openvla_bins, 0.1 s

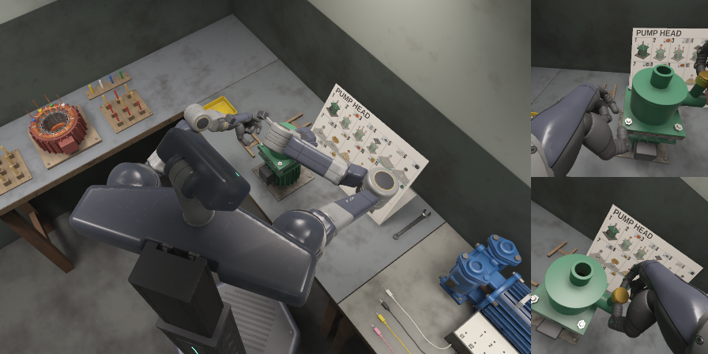R 103 -90 1464, -5 42 90, 79 -54 30, 14, tips 17 27 106, 17 67 109, 7 45 63, -10 43 56, -22 42 51. L -31 -130 1545, 53 66 54, -50 75 -43, 13, tips 17 -27 107, 17 -67 108, 7 -43 74, -10 -40 66, -21 -39 59. Base. Camera 1466, -3 -52 -86

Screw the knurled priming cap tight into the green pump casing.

128 128 128 128 128 128 58 127 125 129 127 132 127 128 128 130 128 128 128 128 127 129 128 128 128 128 128 128 34 128 128 128 128 128 128 128 128 128 128 128 128 128 128 128 128 128 128
